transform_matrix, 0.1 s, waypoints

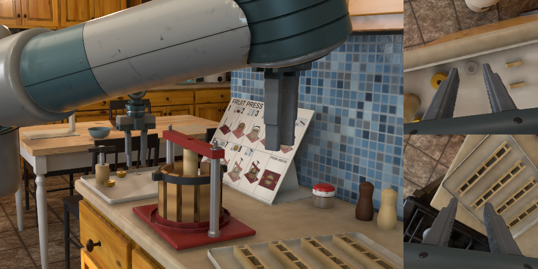R 503 -346 288, 0 0 -100, 92 39 0, 44. L 624 542 45, 0 0 -100, 100 -9 0, 40. Base. Camera -26 -955 443, 51 84 -18, 85 -52 1
right matrix: -0.391 0.920 0.002 0.503 0.920 0.391 0.000 -0.346 -0.001 0.002 -1.000 0.288; gripper: 0.044
left matrix: 0.085 0.996 0.000 0.624 0.996 -0.085 -0.001 0.542 -0.001 0.000 -1.000 0.045; gripper: 0.040
base: 0.000 0.000 0.000

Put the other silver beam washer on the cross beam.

right matrix: -0.390 0.921 0.001 0.503 0.921 0.390 -0.004 -0.346 -0.004 -0.001 -1.000 0.288
left matrix: 0.085 0.996 0.001 0.624 0.996 -0.085 -0.001 0.539 -0.001 0.001 -1.000 0.045
base: 0.000 0.001 0.000
